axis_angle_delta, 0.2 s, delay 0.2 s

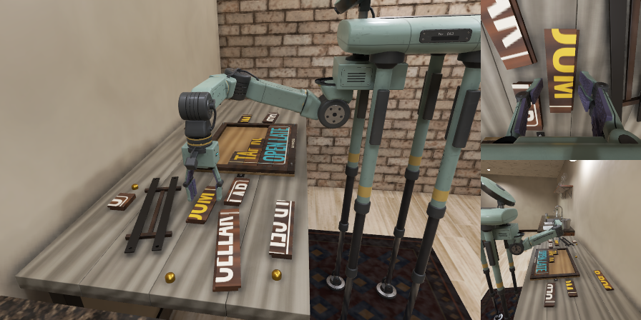R 583 435 40, 0 0 -100, 100 -2 0, 64. Base. Camera 334 1127 479, 19 -89 -42, -98 -19 -4

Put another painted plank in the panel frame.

position: 0.0 -0.1 -1.4; rotation: 0.85 0.51 -0.14 0.1
base: 0.0 0.0 0.0
